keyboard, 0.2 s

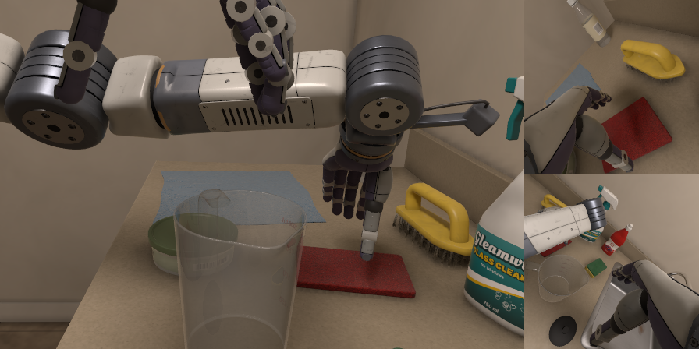R -54 37 278, 0 100 0, 99 0 11, 96, tips 15 -12 123, 21 106 124, 4 106 125, -13 107 122, -28 104 102. L 140 240 531, 0 100 1, -10 1 -100, 96, tips 15 12 123, 21 -106 124, 4 -106 125, -13 -107 122, -28 -104 102. Camera 305, 2 31 95, 100 -5 0

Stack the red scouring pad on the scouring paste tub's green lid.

L> a1 f11
